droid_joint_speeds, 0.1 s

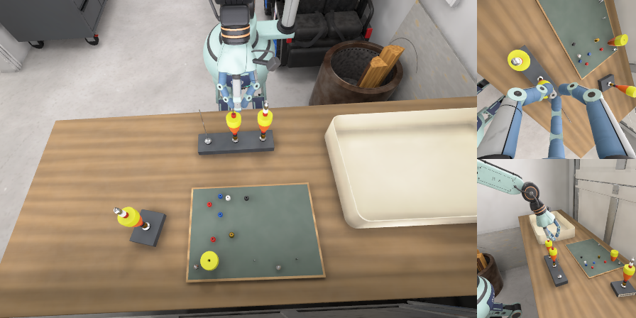R joints 3 -6 112 1 43 61, 445 -21 224, 36 -2 -93, 41 -90 17, 13, tips 0 -15 146, 11 6 146, -14 8 146. Torso joints 206. Base. Camera 842 -24 689, -46 -1 -89, 5 100 -4

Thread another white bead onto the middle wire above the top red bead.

[0.08, -0.15, 0.24, -0.06, -0.07, 0.05, 0.93, 0.000, 0.000, 0.000, 0.000, 0.000, 0.000, 0.000, 0.000, 0.000, 0.000, 0.000, 0.000, 0.00]
